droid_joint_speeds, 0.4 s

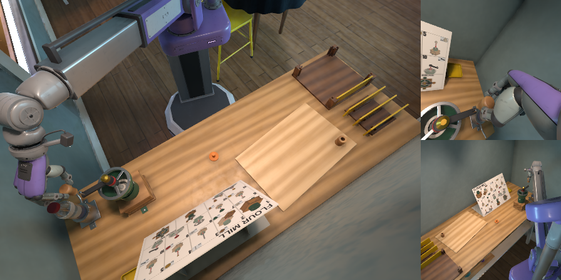R joints 33 106 276 2 -69 -3, 766 -433 315, 0 0 -100, 87 -50 0, 20, tips 15 27 122, 24 61 123, 7 63 123, -8 28 64, -17 31 57. Torso joints 642. Base. Camera 980 -52 843, -42 4 -91, 25 97 -8

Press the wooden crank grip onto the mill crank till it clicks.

[0.00, -0.02, -0.006, 0.00, 0.02, 0.00, 0.94, 0.000, 0.000, 0.000, 0.000, 0.000, 0.000, 0.000, 0.000, 0.000, 0.000, 0.000, 0.000, 0.000, 0.000, 0.000, 0.000, 0.000, 0.000, 0.000]
